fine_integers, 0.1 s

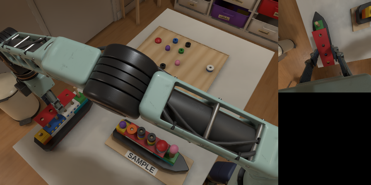R 691 140 154, -1 0 -100, -100 -5 1, 51. Base. Camera 218 230 767, 35 -42 -83, -79 -61 -2
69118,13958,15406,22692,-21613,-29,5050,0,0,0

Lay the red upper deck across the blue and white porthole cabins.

69118,13958,14306,22695,-21614,-26,3814,5,2,0
